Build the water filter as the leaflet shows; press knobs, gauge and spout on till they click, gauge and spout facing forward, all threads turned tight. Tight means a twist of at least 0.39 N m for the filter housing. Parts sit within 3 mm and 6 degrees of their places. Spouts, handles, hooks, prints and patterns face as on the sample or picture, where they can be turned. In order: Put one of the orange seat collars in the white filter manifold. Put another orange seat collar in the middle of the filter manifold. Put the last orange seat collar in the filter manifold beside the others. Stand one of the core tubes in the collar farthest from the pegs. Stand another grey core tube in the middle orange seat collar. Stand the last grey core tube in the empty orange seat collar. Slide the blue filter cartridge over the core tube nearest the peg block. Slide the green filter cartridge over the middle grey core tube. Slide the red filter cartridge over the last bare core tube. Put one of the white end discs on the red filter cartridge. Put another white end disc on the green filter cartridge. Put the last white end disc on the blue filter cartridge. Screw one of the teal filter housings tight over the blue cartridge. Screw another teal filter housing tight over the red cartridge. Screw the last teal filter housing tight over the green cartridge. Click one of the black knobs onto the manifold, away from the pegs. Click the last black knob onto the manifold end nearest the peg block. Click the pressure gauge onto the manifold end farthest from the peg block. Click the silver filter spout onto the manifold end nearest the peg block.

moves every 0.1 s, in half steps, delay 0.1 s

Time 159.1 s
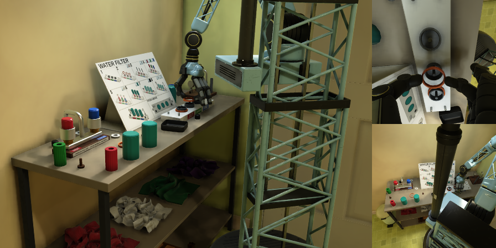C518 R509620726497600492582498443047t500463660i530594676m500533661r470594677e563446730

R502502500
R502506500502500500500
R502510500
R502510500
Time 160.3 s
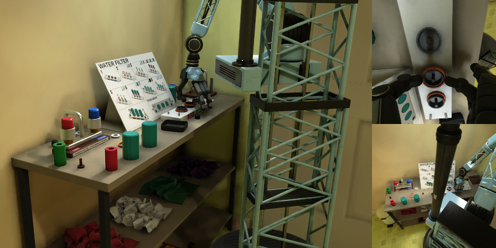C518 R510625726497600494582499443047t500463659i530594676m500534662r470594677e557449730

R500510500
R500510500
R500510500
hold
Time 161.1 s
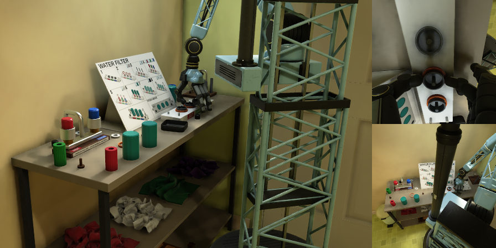C518 R510627727497600494582499443047t500463659i530594676m500534662r470594677e555450731

hold
R502500500
Rt500505498m500492498
R500500500500502502500t500502499m500497499
R500498500500504502500t500500501m500500501
Rm500501502
R500498500500502500500t500499501
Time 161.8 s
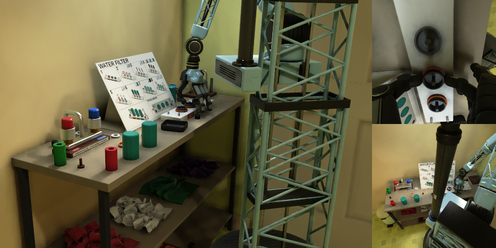C518 R510627727496600494581500441047t500463660i530594676m500534662r470594677e555450731

R500500500t500499502m500502503
hold
Rt500498502i500515492m500502501r500515492
Rt500498502i500516491r500516491
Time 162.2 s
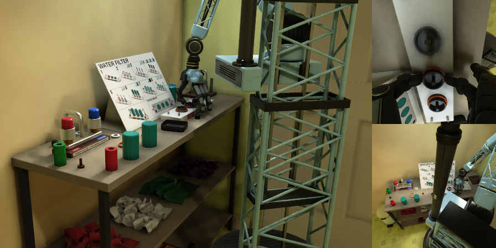C518 R510627727496600494581500441051t500462662i530595676m500536665r470595676e555450731

R500498500i500514492r500514492
R500490500i500508495r500508495
R500476498i500510493m500501500r500510493
R490456485500506500500i500511492r500511492
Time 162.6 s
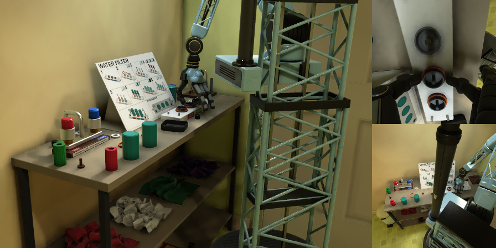C518 R510626726496600494580499441054t500460664i530612667m500537665r470612667e556449730

R478440467500514500500i500510492r500510492
R464456448500522498500i500507495e483464454
R451482432500526498500r500503497e447480450
R444498425500532498500i500502498r500502498e430490446
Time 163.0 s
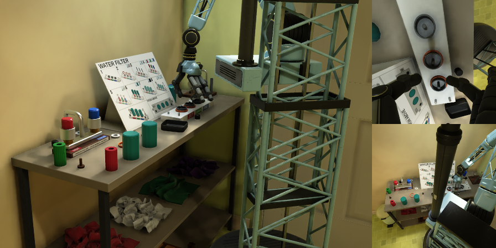C518 R506616720496600495574500433054t500460664i530622659m500537665r470622659e557442723

R443502419500536498500e431496450
R445502417502540498500r500501499e437502457
R447504419502542498500e442506463
R449506422500544500500e446508466
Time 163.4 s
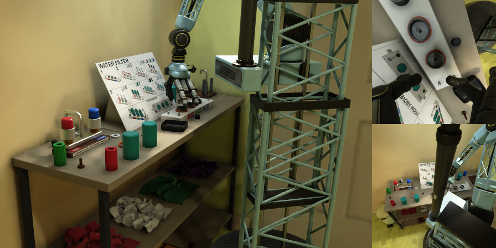C518 R492617702497600497551499414054t500460664i530624657m500537665r470624657e542441713

R453506422498544500500e444508457
R454504422498546500500e440504441
R453504420500546498500e440500429
R453504416500548498500
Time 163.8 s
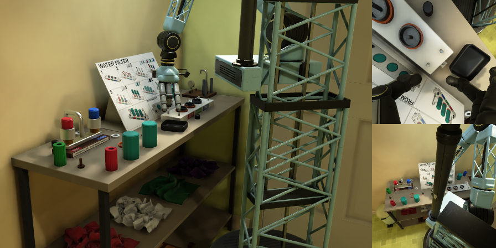C518 R481618685497600498519498402054t500460664i530624657m500537665r470624657e529442703

R456504412500548498500
R454504408500548498500
R457506404498550498500
R455506400498548500500
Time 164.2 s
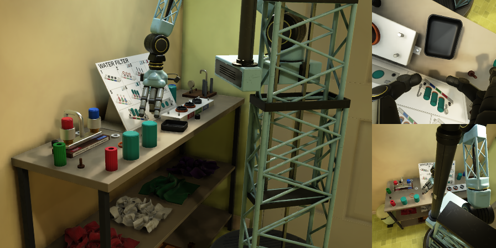C518 R471619666499600499483499401054t500460664i530624657m500537665r470624657e517443685

R457504397498546500500
R458504391500542500500
R461506387498538500500
R461506385498526500500
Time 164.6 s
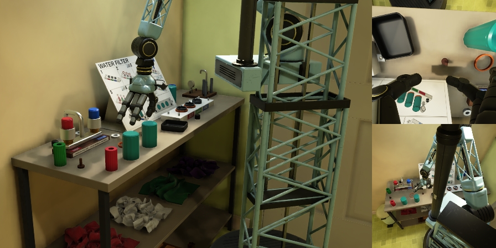C518 R461620644499600499451498413054t500460664i530624657m500537665r470624657e507445667

R463506387500514500500
R468508392
R473512402
R477518423
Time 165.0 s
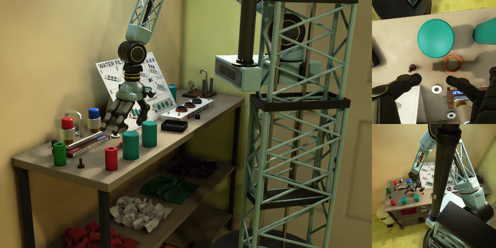C518 R454622620500600499443499418054t500460664i530624657m500537665r470624657e501449650

R482522442
R490524463
R496522479
R499514492
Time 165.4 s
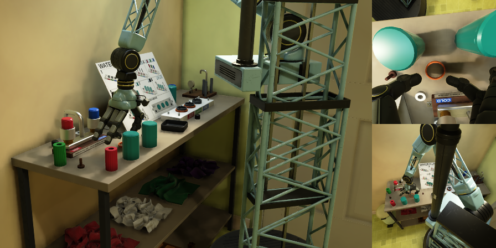C518 R450627609499600499443499418054t500460664i530624657m500538665r470624657e496455640

R500506498
R500502500
hold
hold
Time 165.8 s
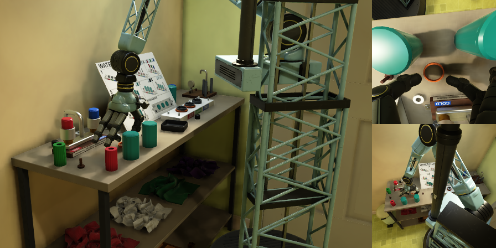C518 R450629608499600499443499418054t500460664i530624657m500538665r470624657e495456639

hold
R500500500
R500506500
R502510500
R502510500498498500500
